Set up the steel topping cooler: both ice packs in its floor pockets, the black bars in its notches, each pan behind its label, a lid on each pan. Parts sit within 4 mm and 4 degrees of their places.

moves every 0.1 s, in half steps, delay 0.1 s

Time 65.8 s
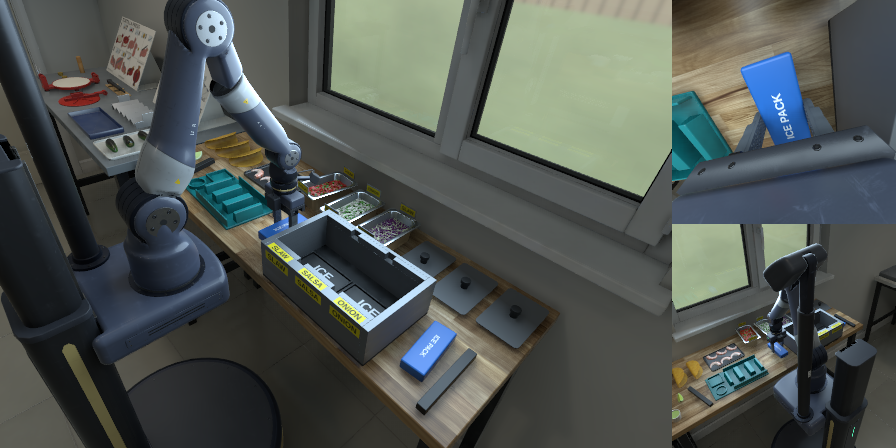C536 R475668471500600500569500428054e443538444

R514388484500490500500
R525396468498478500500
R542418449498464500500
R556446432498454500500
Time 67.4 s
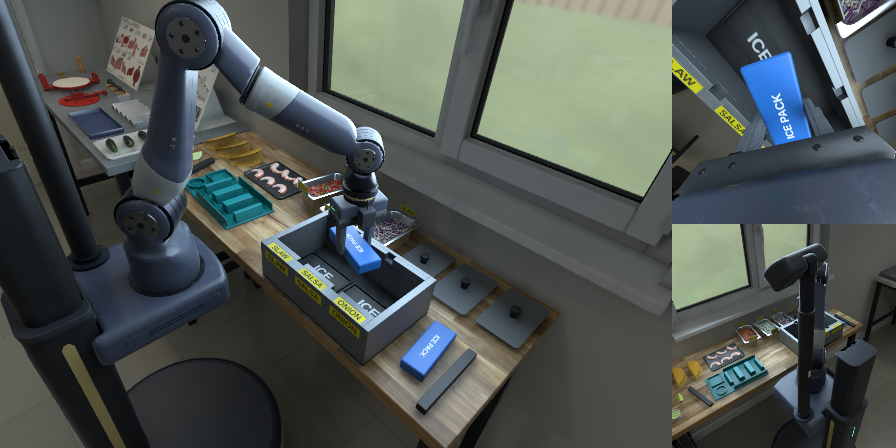C536 R520641419500600501587500548054e448537420

R540504449500464498500
R527502465500476498500
R514500484
R503498495500498500500
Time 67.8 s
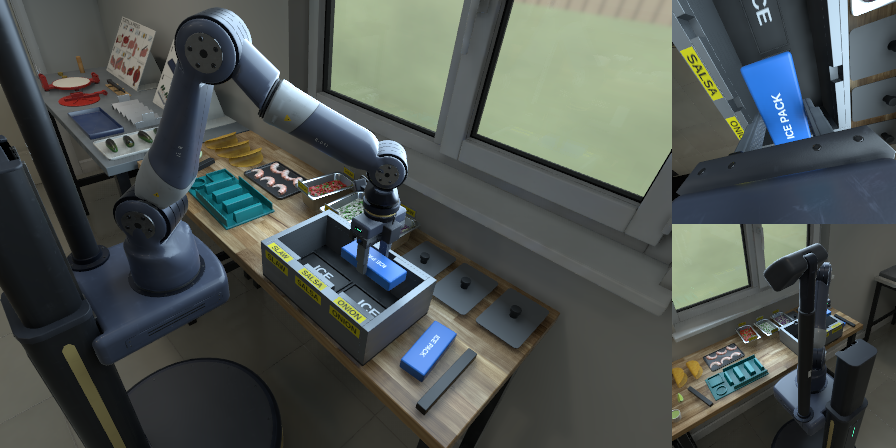C536 R528642409500600500574500568054e456540416

R498498500
hold
hold
hold
R498498500
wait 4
R498498500
hold
hold
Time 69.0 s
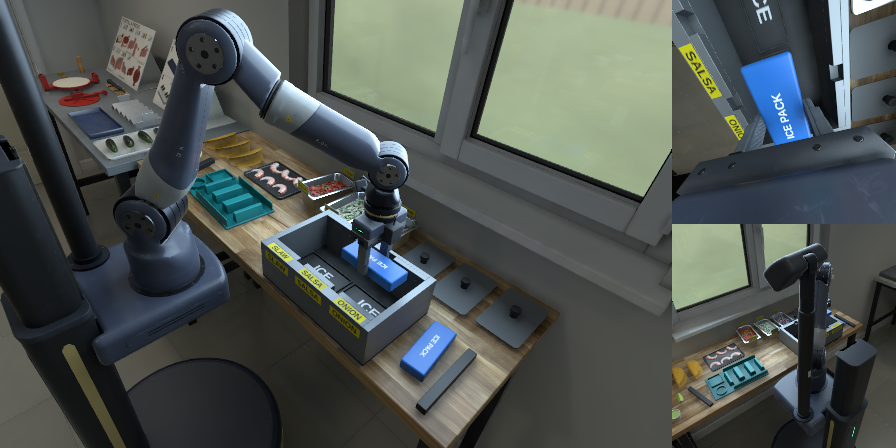C536 R528642409500600500574500568054e456541416

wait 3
R500518502500498500500
R502542502
R502562502
R502574502
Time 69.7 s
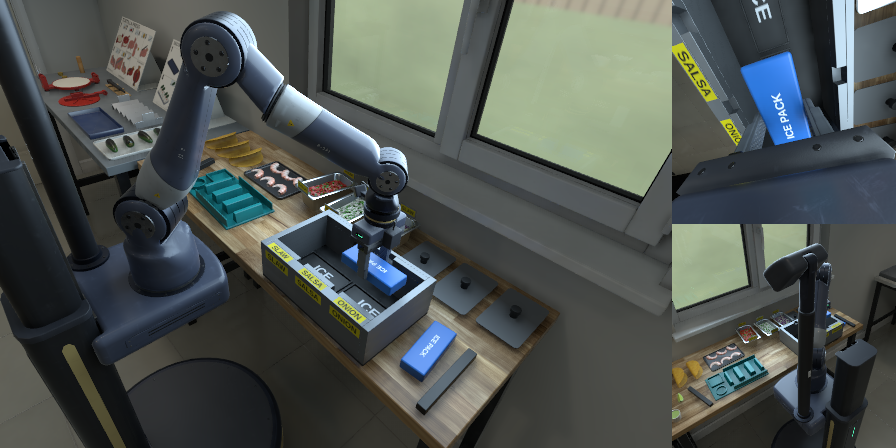C536 R529647409500600500573500568054e459542416

R500580500
R498578500
R498560500
R498546500
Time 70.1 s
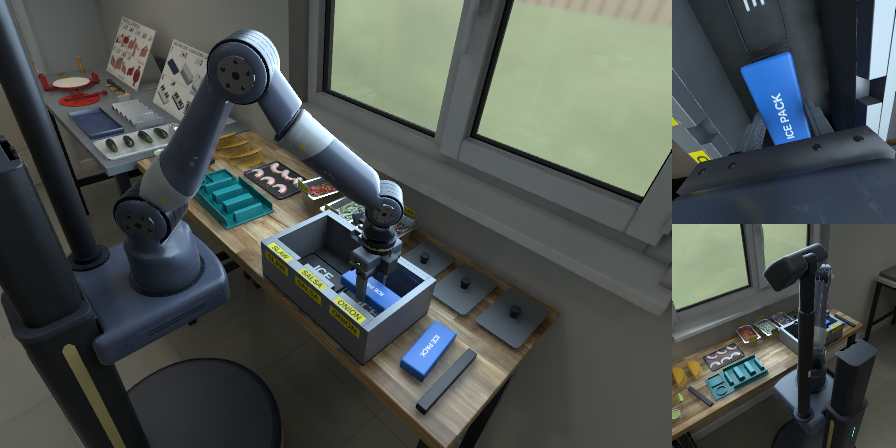C536 R529664409500600500573500568054e468548415

R498532500
R498524500
R498512500
hold
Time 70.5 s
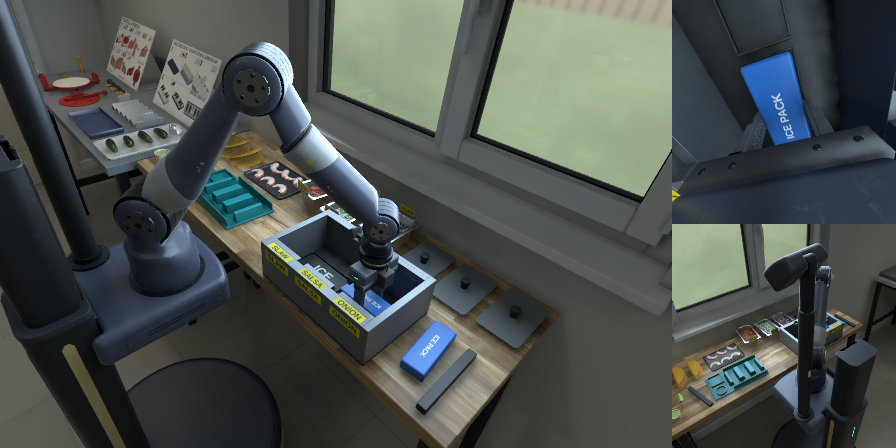C536 R529673410500600500573500568054e473552414

hold
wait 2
R498500500500500500514
hold
hold
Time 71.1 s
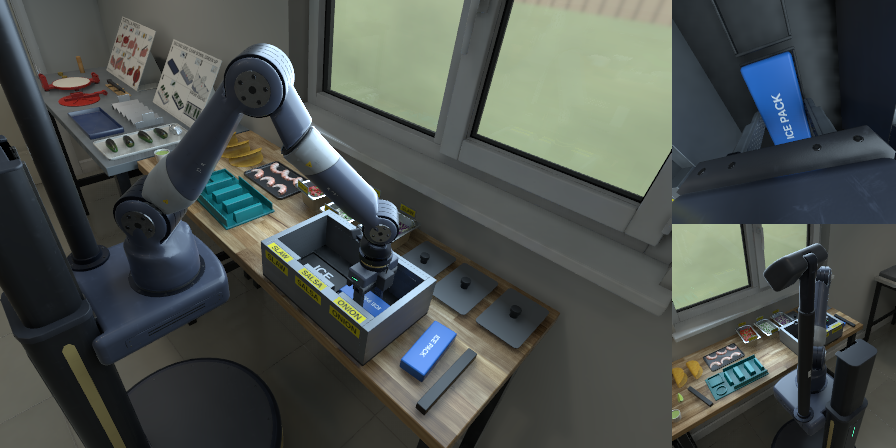C536 R529673410500600500573500568062e473552414

hold
hold
hold
R500474500
R500446498
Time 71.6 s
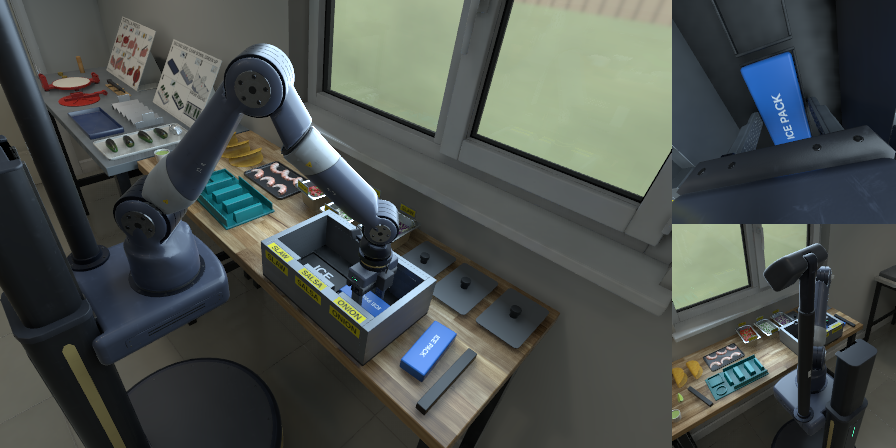C536 R529673410500600500573500568068e473552414

R503416495500506500500
R510400488500516500512
R521406478500530500500
R532422471500544500500
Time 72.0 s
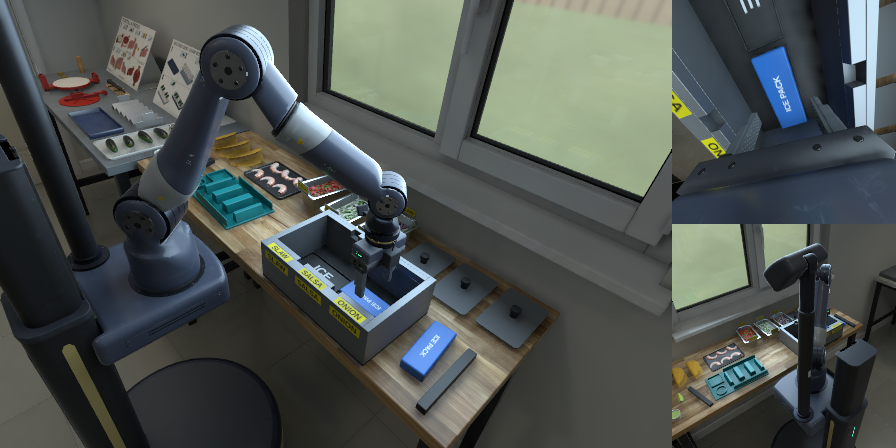C536 R531654408500600500579500562077e465546415

R535450466500552500500
R535474464500552500500
R537488464500552500500
R537494466500552500500
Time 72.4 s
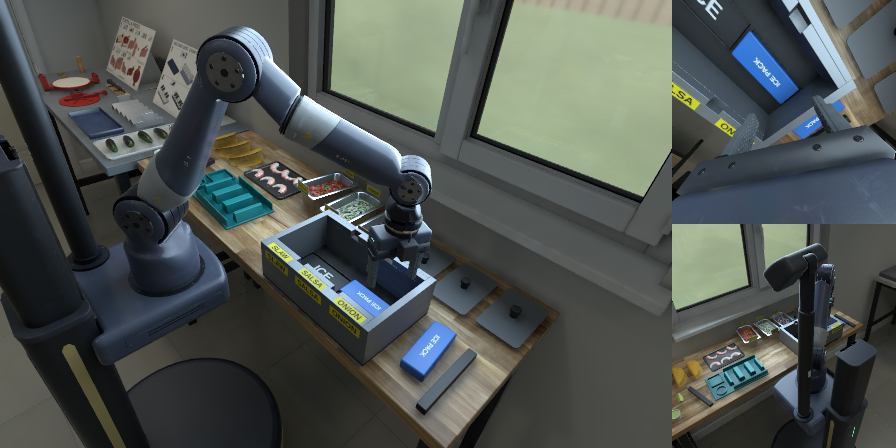C536 R539644400500600501596500528080e464546412

R537494466498552500500
R535494464498552500500
R537494464500552498500
R535496466500550498500
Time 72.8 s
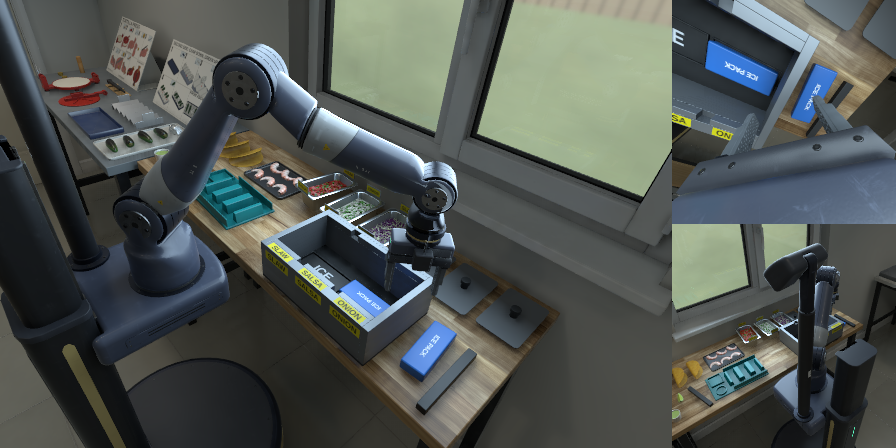C536 R547643393500600500599500488080e471551408

R535498466500552500500
R535504466500552500500
R535520466500550498500
R531536469498544498500
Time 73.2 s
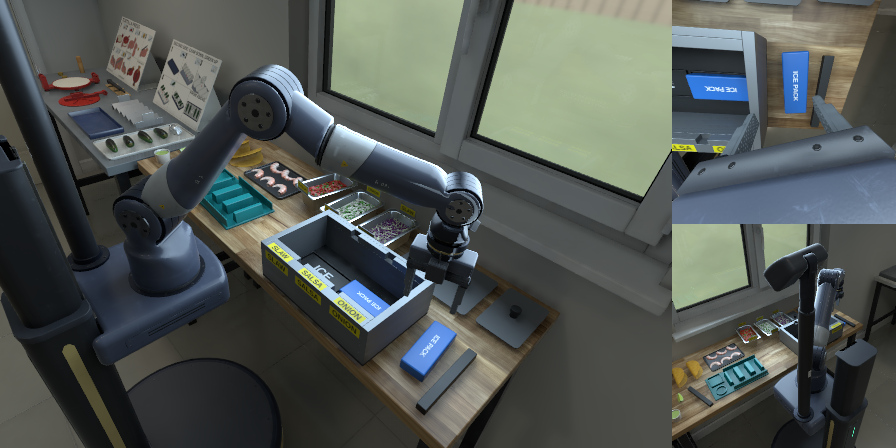C536 R555644385500600500587500450080e477557404

R519542481498528500500
R507538493500514500500
R502522498
hold
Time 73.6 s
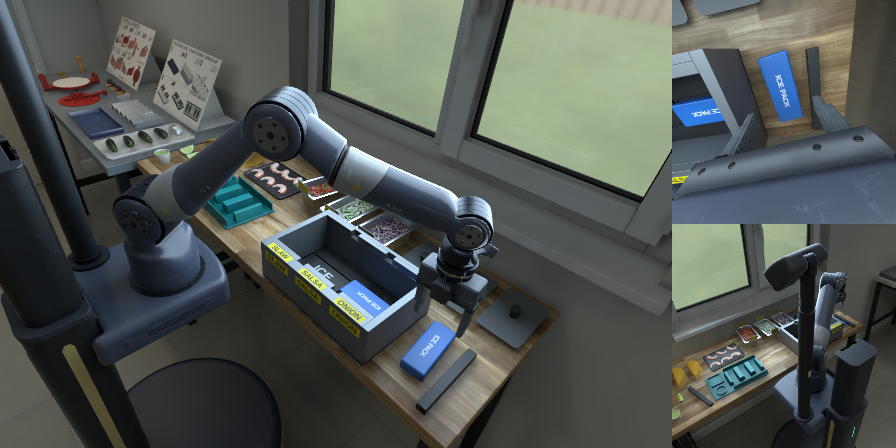C536 R559652381500600500576500435080e483565401

hold
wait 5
R497520505500500500496
R497544507
R499562504
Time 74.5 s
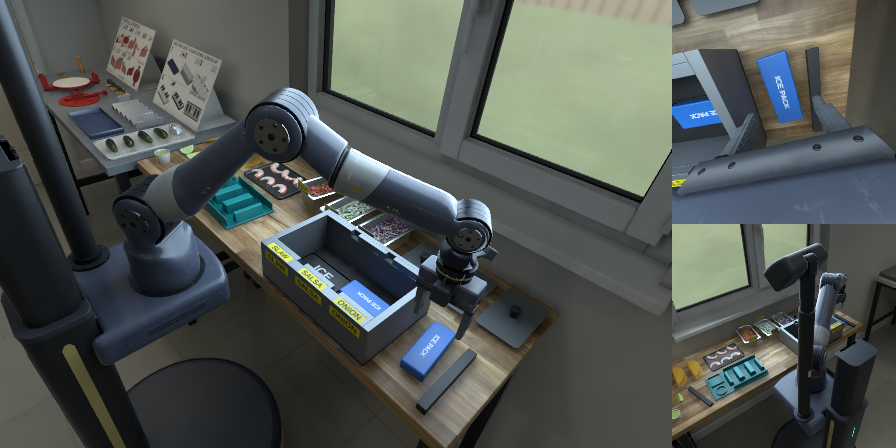C536 R559654382500600500576500435080e484565401

R498568502
R498562502
R498552502
R498538500
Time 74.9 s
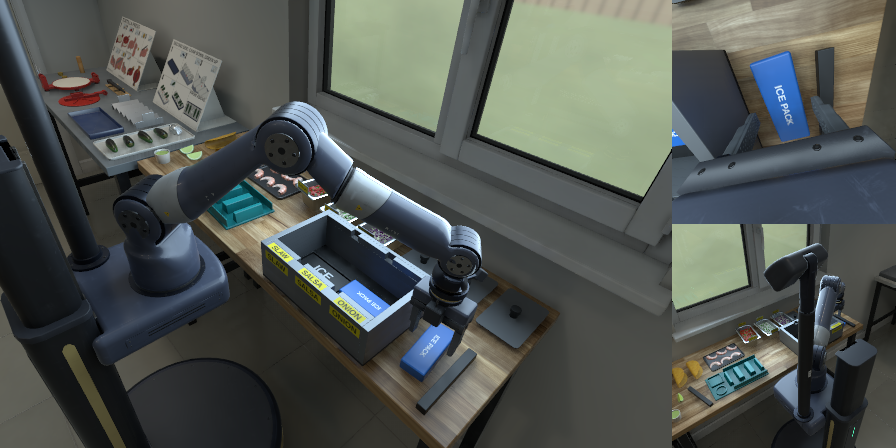C536 R560668382500600500576500435076e487571400

R498526500
R498514500
hold
hold
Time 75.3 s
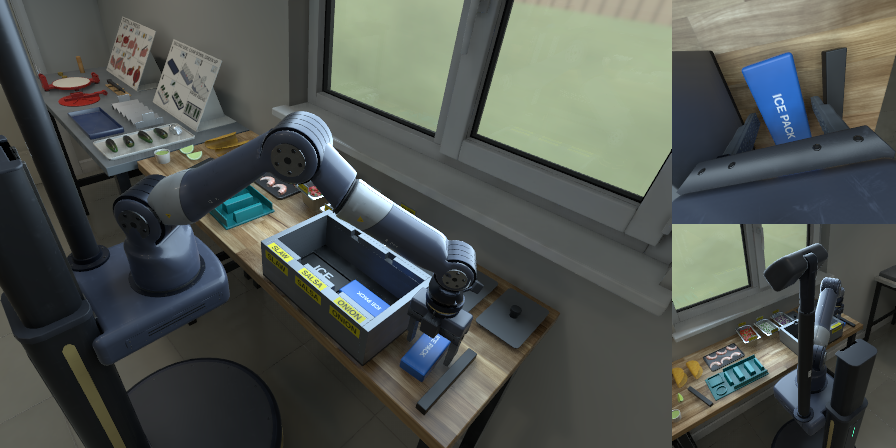C536 R560675382500600500576500435076e489574400

R498498500500500500460
R498498500500500500460
R498498500500500500460
R498498500500500498460
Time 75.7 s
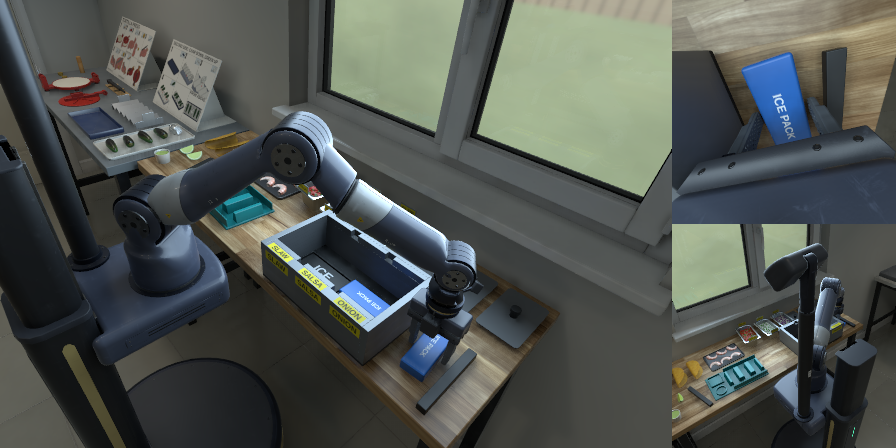C536 R559675382500600500576500435062e489574400

R498498500500500498460
R498498500500500500490
R498498500500500500490
R500498500500500500490
hold
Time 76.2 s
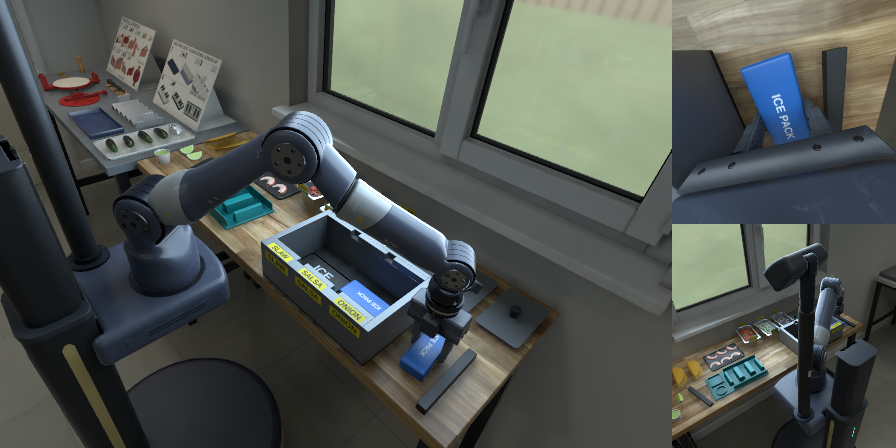C536 R559675382500600500576500435054e489574400

R498498500
hold
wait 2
R498468500
R498436500
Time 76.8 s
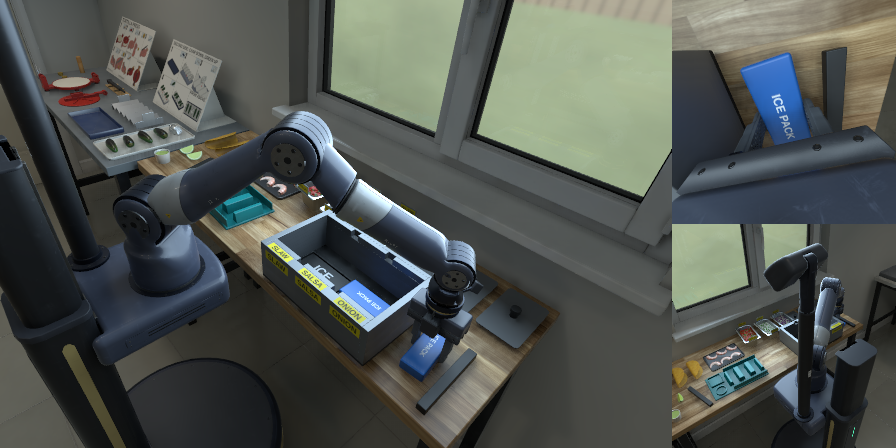C536 R559675382500600500576500435054e489574400

R500402500
R498384502
R490372512500492500500
R474382525500482500500
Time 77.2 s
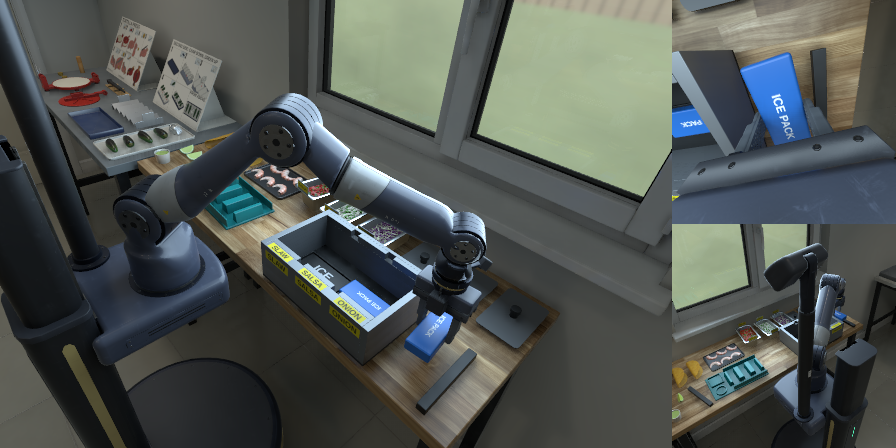C536 R559656382500600500576500435054e484566401

R451422546500466500500
R432468566500450500500
R423492577500444500500
R421502578500444502500
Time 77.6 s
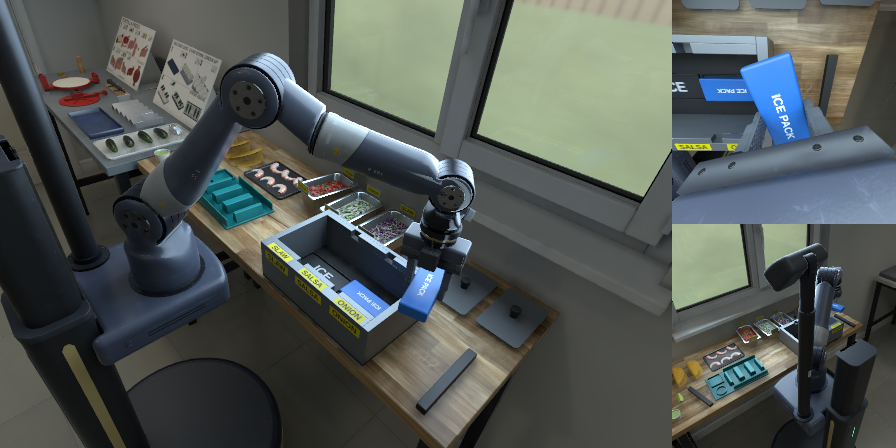C536 R550639392501600500590499456054e472552408

R423506575500444502500
R423506575500444502500
R423506575500444502500
R423508577502442502500
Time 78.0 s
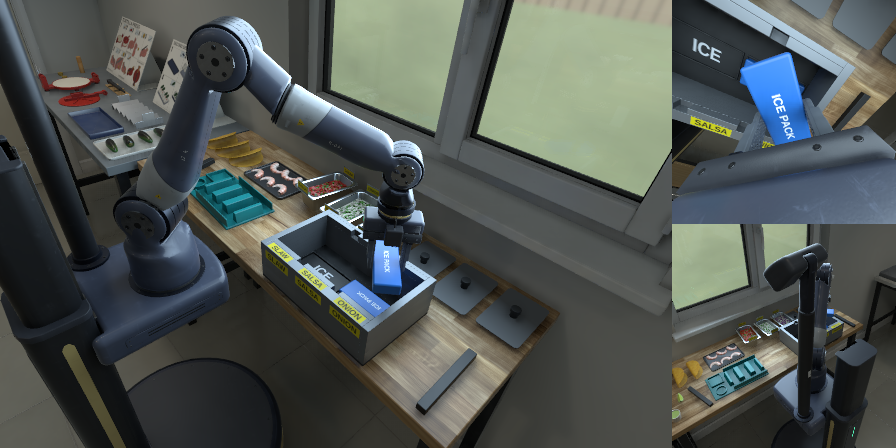C536 R532641409500600499600500498054e459542416

R423508577502442500500
R423506577500444500500
R423506575500444502500
R432506568500450502500
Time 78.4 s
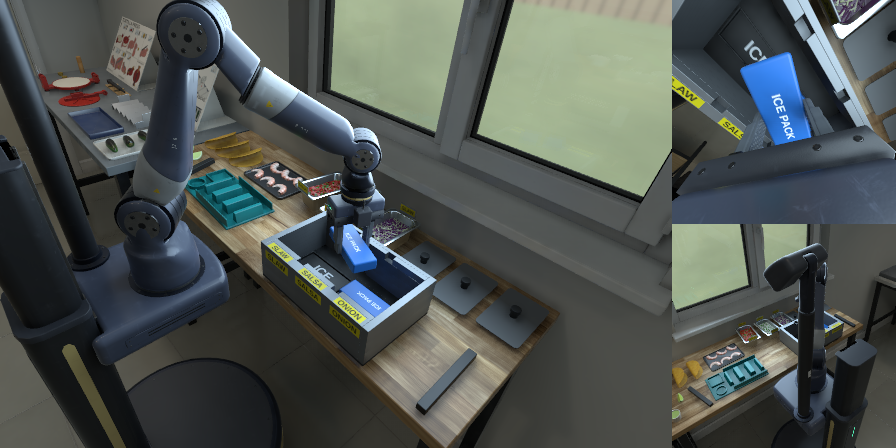C536 R515643426501600499591500541054e446536422

R446506553502460500500
R463504536502472500500
R482500517
R495498505500498502500
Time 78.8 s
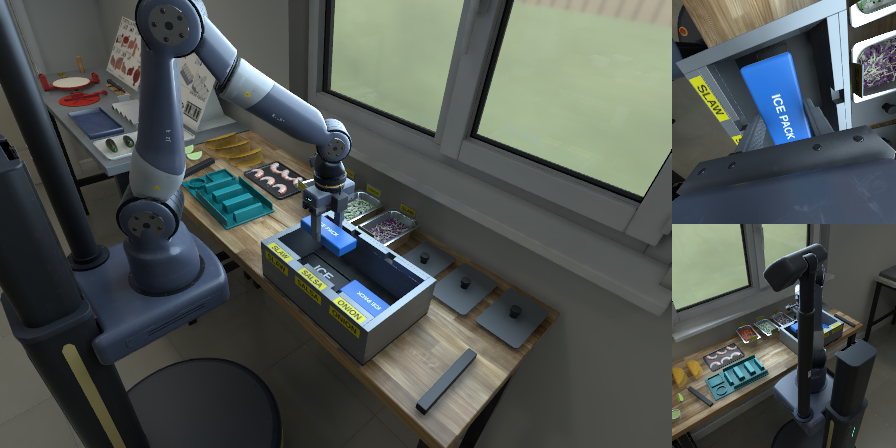C536 R503645437501600500574499567054e438534425

hold
R502498498500500500500
hold
hold
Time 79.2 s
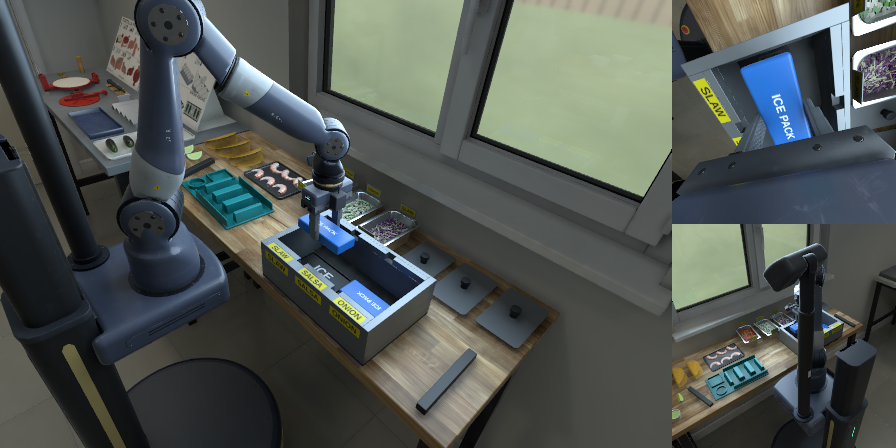C536 R502645438500600500573500568054e438534425

hold
hold
R498522500
R496546499
R496562499
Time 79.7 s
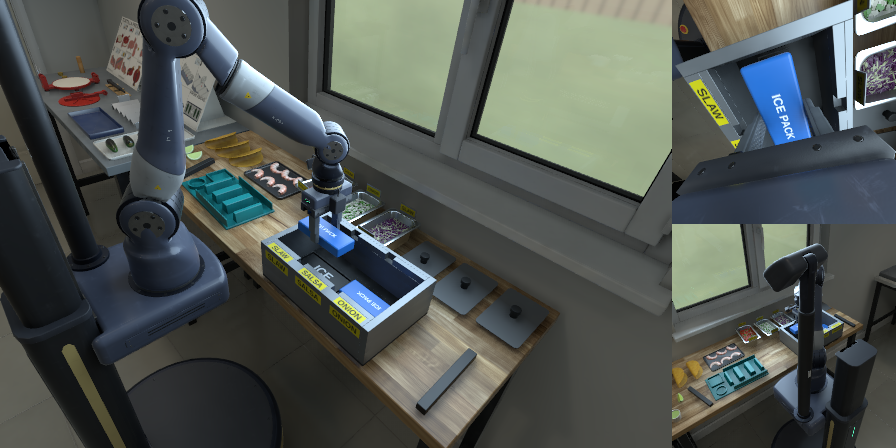C536 R502648438500600500573500568054e439534425

R498570498
R500572500
R498568500
R498554500
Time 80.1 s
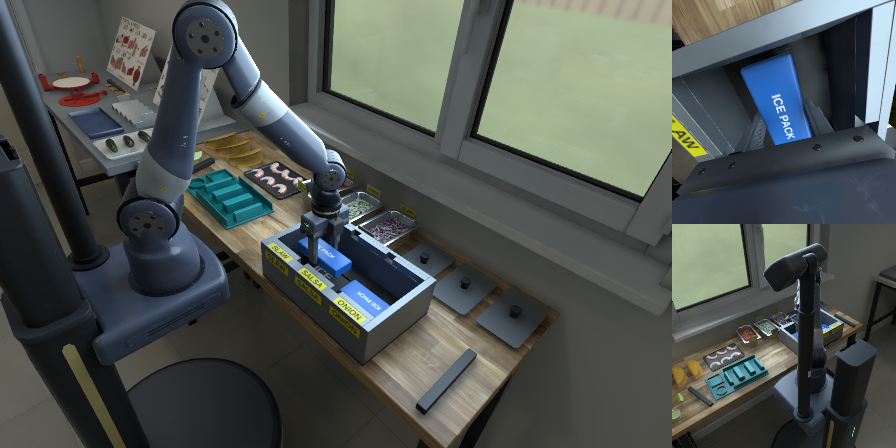C536 R502664438500600500573500568054e450538427

R498538500
R498526498
R500522498
R500512500
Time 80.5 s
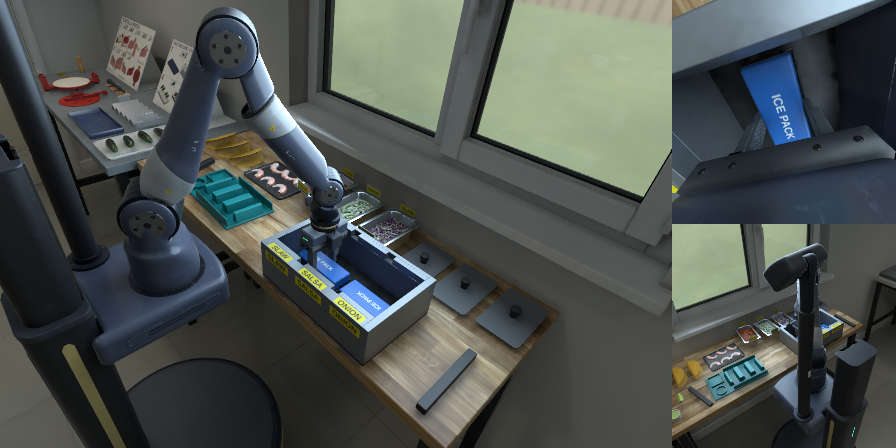C536 R502673438500600500573500568054e458542429

R500502500
hold
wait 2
R498500498500500500514
hold
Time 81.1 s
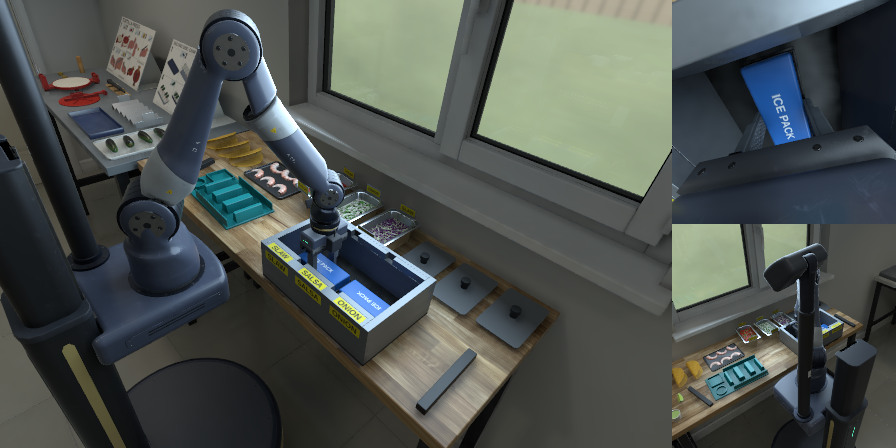C536 R502673438500600500573500568054e460543429

R500500500
hold
hold
hold
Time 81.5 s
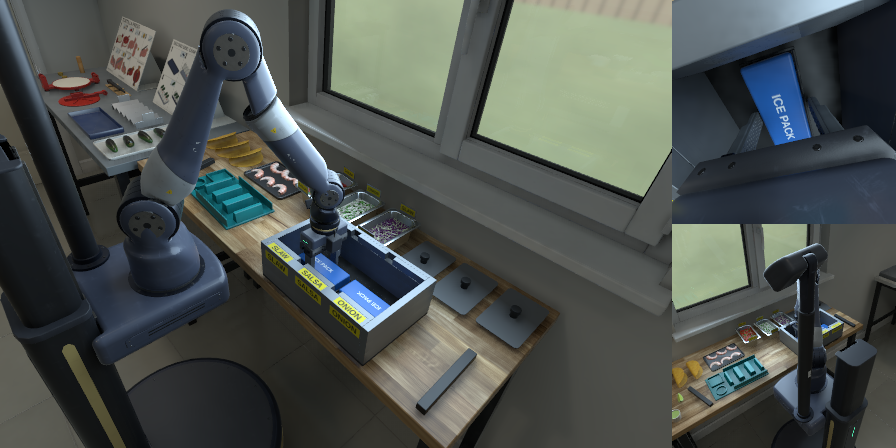C536 R502674438500600500573500568068e460543429

hold
hold
R500500498
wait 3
R500472500
R500440500
R495410505500502500500
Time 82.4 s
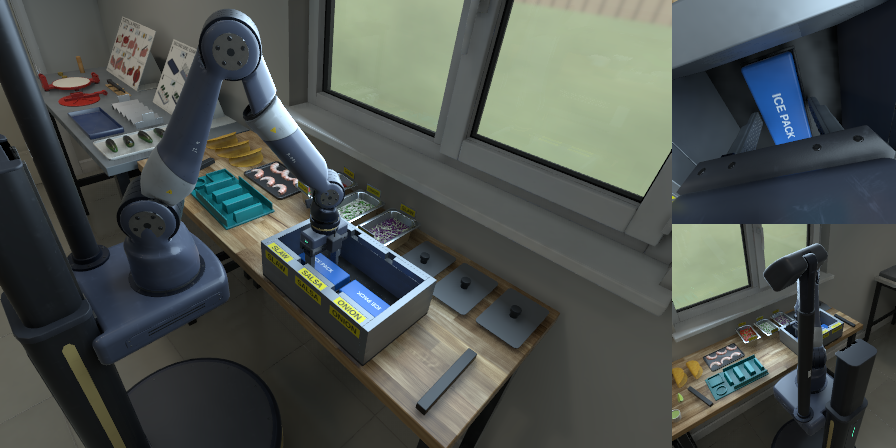C536 R502672438500600500573500568068e458542429

R486396512500506500500
R465398534500512500500
R445416558500518502478
R427446577500522502500
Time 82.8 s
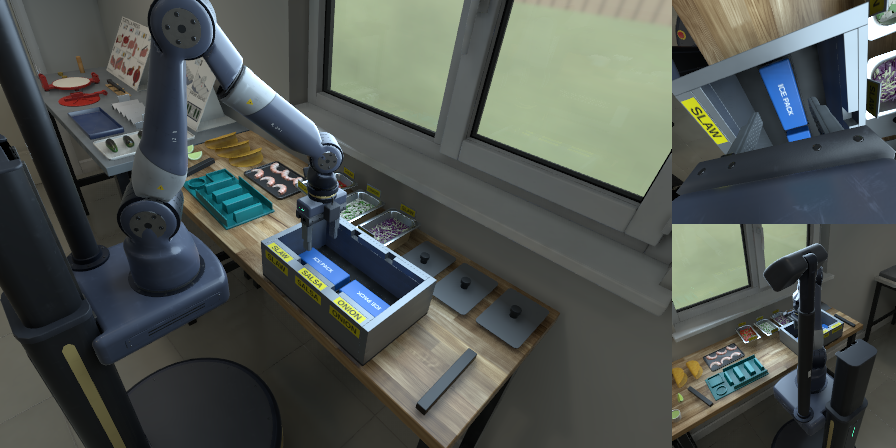C536 R499651441501600500576499564068e439534426

R419476586500526500500
R413494591500528500500
R415504591500528502500
R413508591502528502500
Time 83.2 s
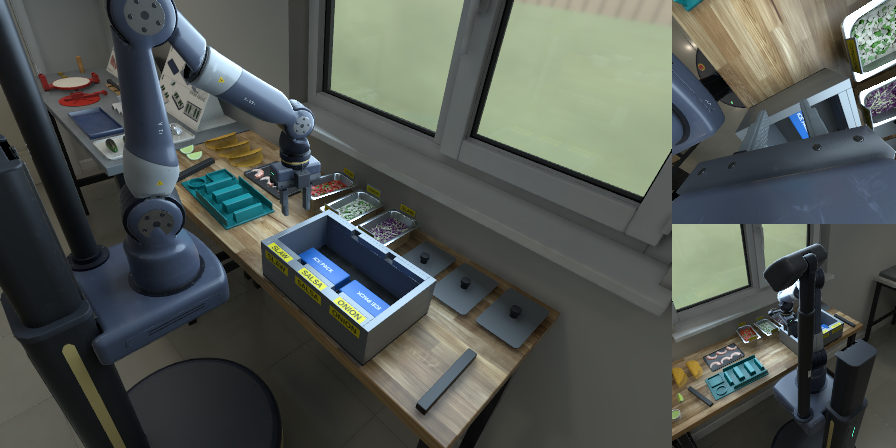C536 R481643459501600499587500549046e425531427

R413510591502526500500
R411510591502528500500
R412512593502528502500
R414510593502528502500
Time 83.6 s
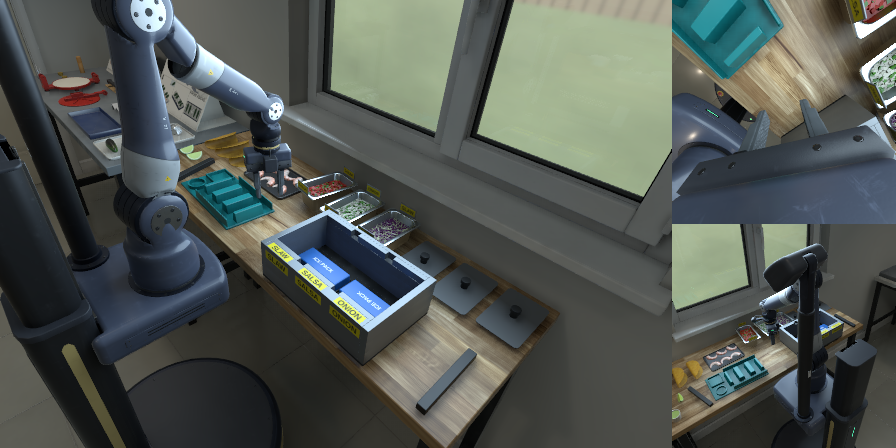C536 R462645479501600499595499530046e422531430

R414510593502528502500
R413510591502528502500
R411512591502528502500
R411512591502528502500
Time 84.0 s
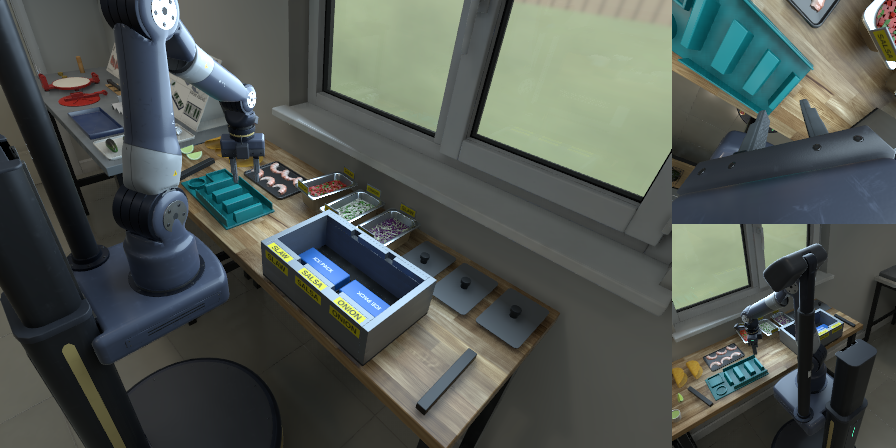C536 R443647499501600499600499510046e421533440

R411510591502528502500
R411510591502528502500
R412512593502528502500
R415512591502528502500
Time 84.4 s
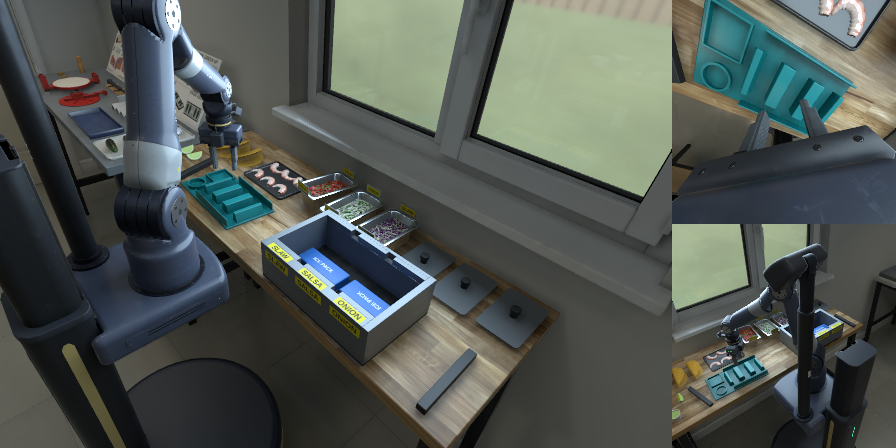C536 R424649518501600500599499489046e418537454

R415510589502528502500
R411510589502528500500
R415510589502526500500
R419510586502526502500
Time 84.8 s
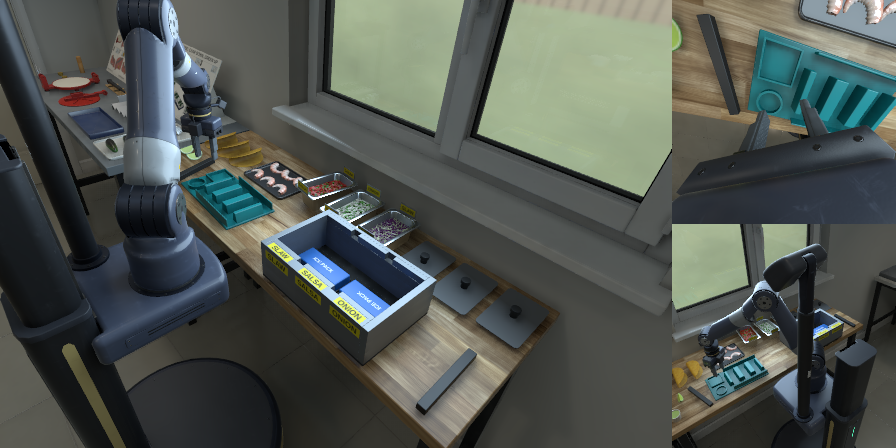C536 R405651538501600500595499468046e410544469

R422510582500526502500
R441508560500520502500
R460506539502512502500
R481502519502506500500
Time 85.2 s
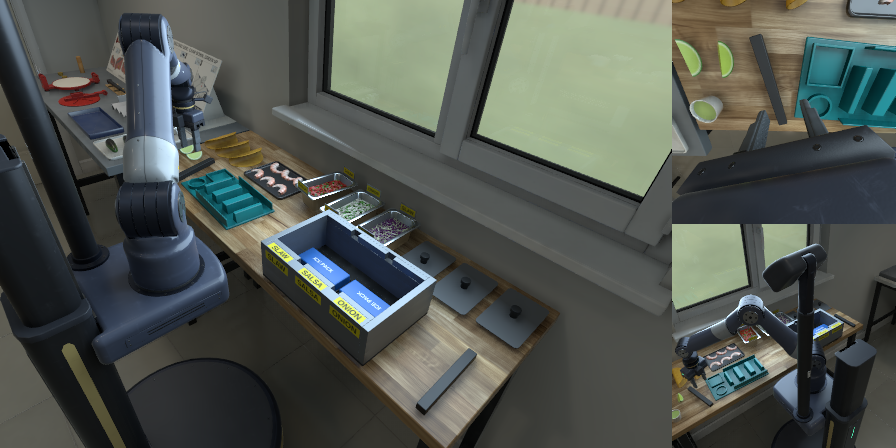C536 R388653555500600499587499451046e403555482

hold
hold
R502498498
hold
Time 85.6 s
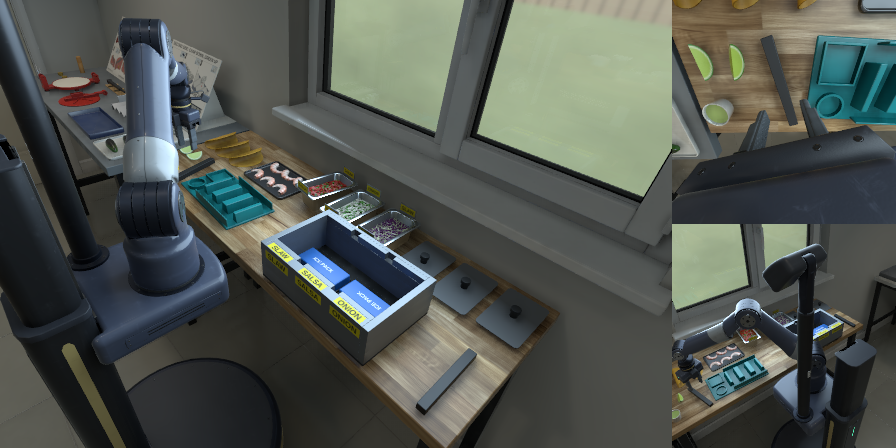C536 R386653558501600500586499449046e401557484

hold
R502498498
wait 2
R499522494500500502493
R497546492
R497564492
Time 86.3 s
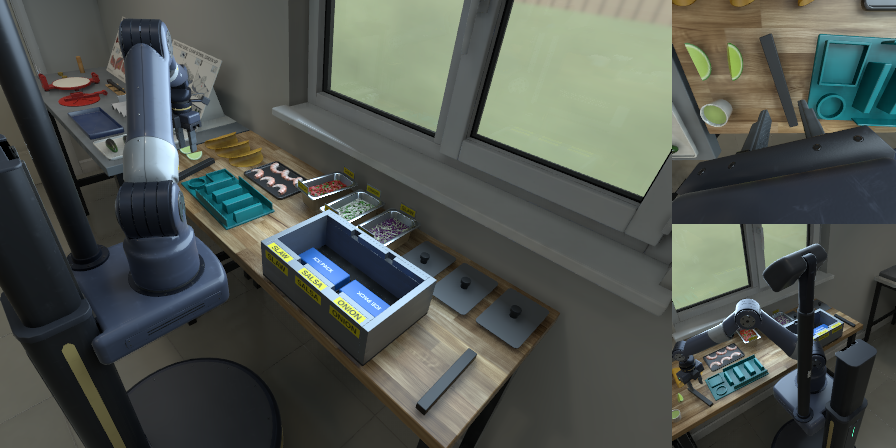C536 R386657557500600500586500449039e402557484

R497568494
R499564496
R502554498
R502540498
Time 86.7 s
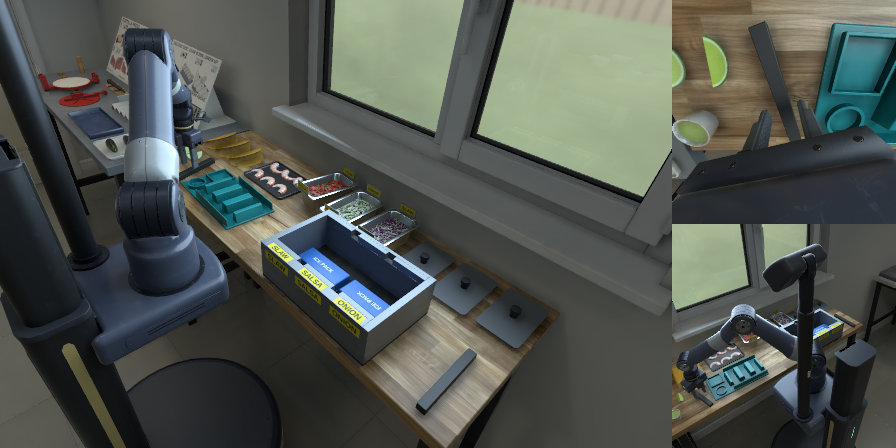C536 R385671557500600500586500449039e400563489

R501530496
R500514498
hold
hold
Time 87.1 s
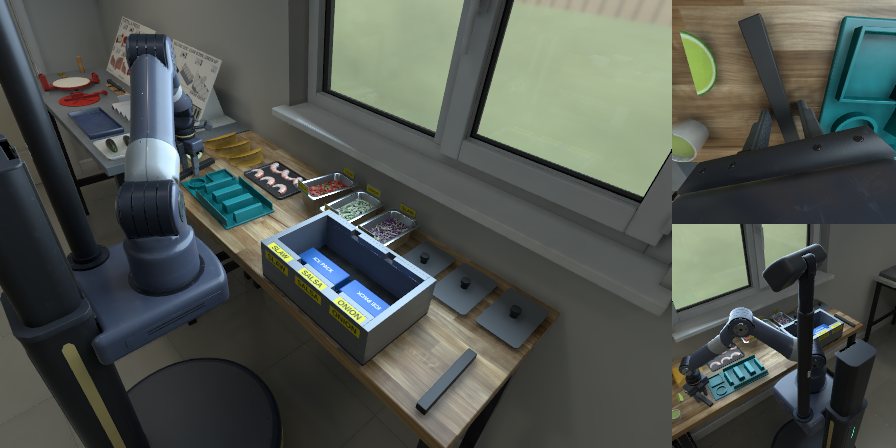C536 R385677557500600500586500449039e400566491

R502498498500500500461
hold
hold
R500498498
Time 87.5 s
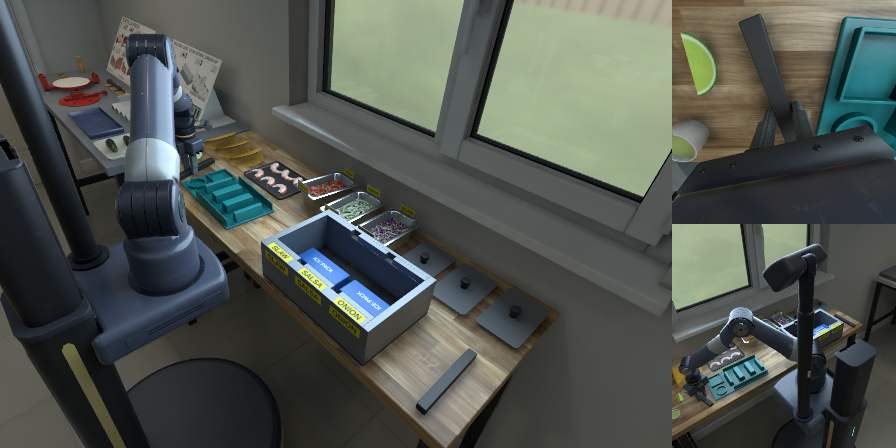C536 R385677556500600500586500449022e400566492

hold
hold
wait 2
R502480498
R502462498
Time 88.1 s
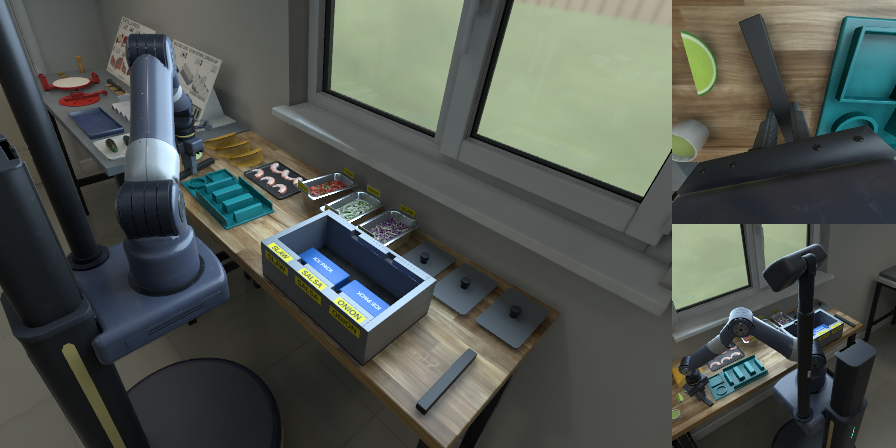C536 R385676556500600500586500449020e400566492

R500444498
R500432500
R500428500
R502436498
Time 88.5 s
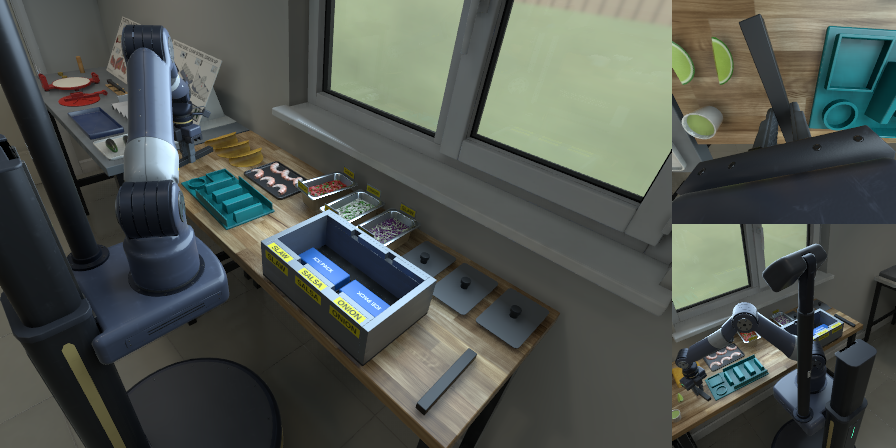C536 R385663557500600500586500449020e401561487

R500448498
R500466498
R502484498
hold
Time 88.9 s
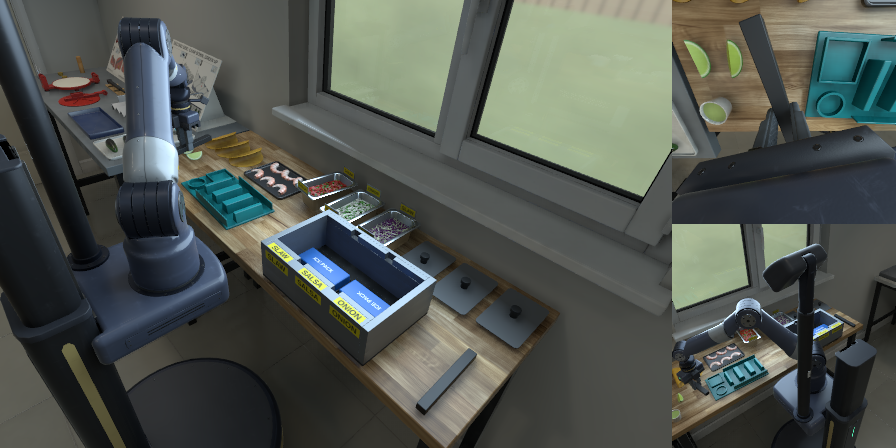C536 R385654556500600500586500449020e401557483

hold
R500498498
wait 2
B500498500
B500490500
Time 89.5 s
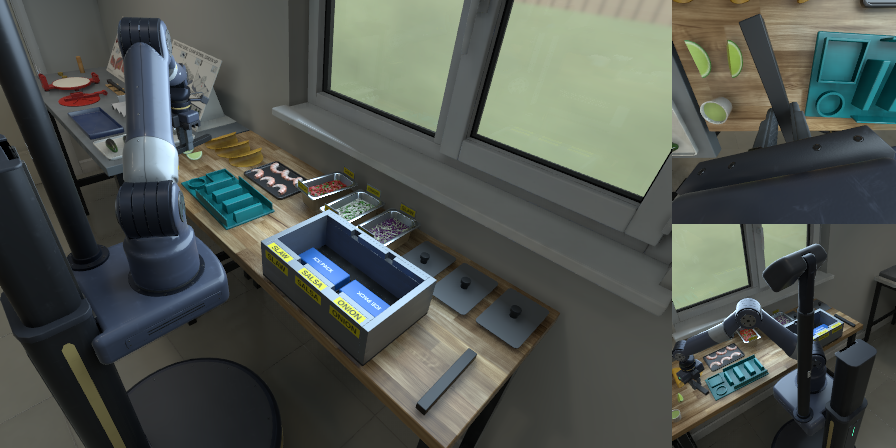C536 R385654556500600500586500449020e401557483

B500480500
R503496495502500500500 B500469500
B500459500
B500451500
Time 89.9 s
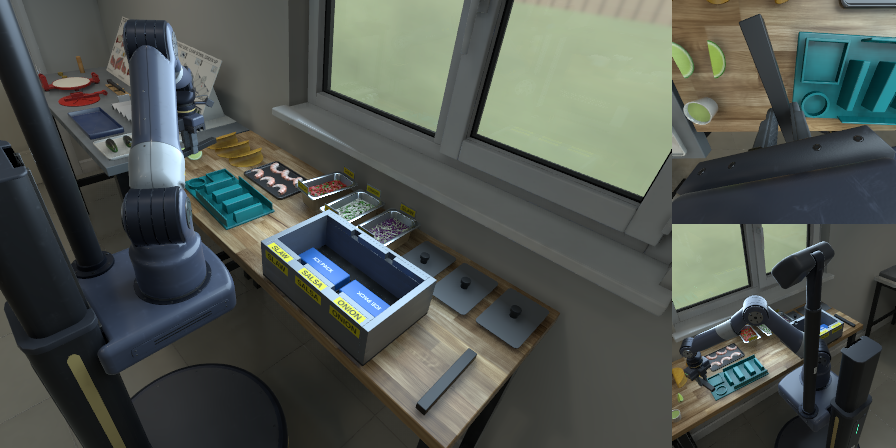C536 R392654549500600500586500449020e407556477

R502498498 B500446500
B500439499
B500436499
B500433500
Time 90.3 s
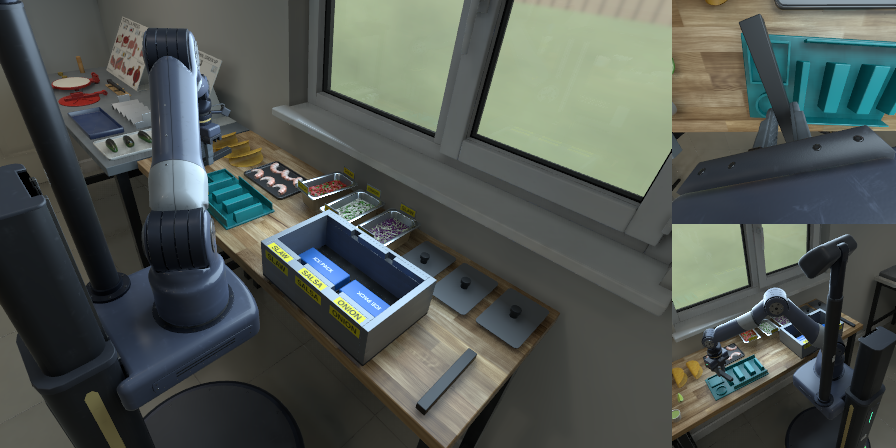C536 R410654531500600500586500449020e423556460

B500434500
B500435500
B500439500
B500444500
